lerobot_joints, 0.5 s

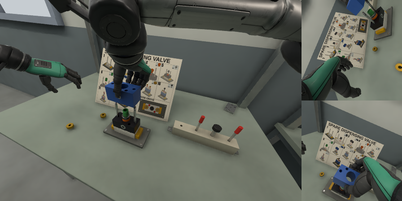R joints 141 32 -95 117 82 -94 123, 493 -29 215, 19 23 -95, 82 -57 2, 44, tips 16 15 124, 20 74 125, 4 74 125, -13 73 122, -28 73 109. L joints 79 37 -31 79 79 -83 -59, 672 209 136, 39 1 -92, -21 97 -8, 70, tips 15 -5 125, 21 -89 126, 4 -89 125, -12 -90 122, -28 -91 109. Torso joints 145. Base. Head -16 22. Camera 206 -24 376, 77 -25 -59, -26 -96 7
{"right_j1.pos": 141.2, "right_j2.pos": 32.0, "right_j3.pos": -95.3, "right_j4.pos": 117.0, "right_j5.pos": 82.2, "right_j6.pos": -93.8, "right_j7.pos": 122.7, "right_grip.pos": 46, "right_thumb_x.pos": 15.6, "right_thumb_y.pos": 14.9, "right_thumb_z.pos": 124.4, "right_index_x.pos": 20.1, "right_index_y.pos": 74.0, "right_index_z.pos": 125.3, "right_middle_x.pos": 3.7, "right_middle_y.pos": 73.8, "right_middle_z.pos": 125.2, "right_ring_x.pos": -12.7, "right_ring_y.pos": 73.4, "right_ring_z.pos": 121.6, "right_little_x.pos": -27.7, "right_little_y.pos": 72.9, "right_little_z.pos": 109.4, "left_j1.pos": 78.7, "left_j2.pos": 36.9, "left_j3.pos": -30.6, "left_j4.pos": 78.7, "left_j5.pos": 79.1, "left_j6.pos": -82.6, "left_j7.pos": -58.9, "left_grip.pos": 72, "left_thumb_x.pos": 15.2, "left_thumb_y.pos": -4.6, "left_thumb_z.pos": 124.7, "left_index_x.pos": 21.0, "left_index_y.pos": -89.1, "left_index_z.pos": 125.6, "left_middle_x.pos": 4.1, "left_middle_y.pos": -89.1, "left_middle_z.pos": 125.3, "left_ring_x.pos": -12.4, "left_ring_y.pos": -90.0, "left_ring_z.pos": 121.6, "left_little_x.pos": -27.6, "left_little_y.pos": -91.1, "left_little_z.pos": 108.6, "t1.pos": 144.7, "forward.pos": 0.0, "left.pos": 0.0, "turn_left.pos": 0.0, "pan.pos": -15.8, "tilt.pos": 21.6}

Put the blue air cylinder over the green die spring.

{"right_j1.pos": 140.7, "right_j2.pos": 32.3, "right_j3.pos": -96.0, "right_j4.pos": 117.9, "right_j5.pos": 81.3, "right_j6.pos": -93.0, "right_j7.pos": 123.7, "right_grip.pos": 30, "right_thumb_x.pos": 14.6, "right_thumb_y.pos": 47.9, "right_thumb_z.pos": 116.4, "right_index_x.pos": 21.0, "right_index_y.pos": 56.0, "right_index_z.pos": 121.3, "right_middle_x.pos": 3.8, "right_middle_y.pos": 64.5, "right_middle_z.pos": 123.0, "right_ring_x.pos": -12.3, "right_ring_y.pos": 70.0, "right_ring_z.pos": 120.8, "right_little_x.pos": -28.7, "right_little_y.pos": 71.9, "right_little_z.pos": 109.4, "left_j1.pos": 78.6, "left_j2.pos": 36.9, "left_j3.pos": -30.6, "left_j4.pos": 78.8, "left_j5.pos": 79.1, "left_j6.pos": -82.6, "left_j7.pos": -58.9, "left_grip.pos": 73, "left_thumb_x.pos": 15.3, "left_thumb_y.pos": -4.4, "left_thumb_z.pos": 124.7, "left_index_x.pos": 20.9, "left_index_y.pos": -89.3, "left_index_z.pos": 125.6, "left_middle_x.pos": 4.1, "left_middle_y.pos": -89.3, "left_middle_z.pos": 125.3, "left_ring_x.pos": -12.5, "left_ring_y.pos": -90.1, "left_ring_z.pos": 121.6, "left_little_x.pos": -27.7, "left_little_y.pos": -91.8, "left_little_z.pos": 108.6, "t1.pos": 145.1, "forward.pos": 0.0, "left.pos": -0.2, "turn_left.pos": 0.0, "pan.pos": -15.7, "tilt.pos": 21.7}
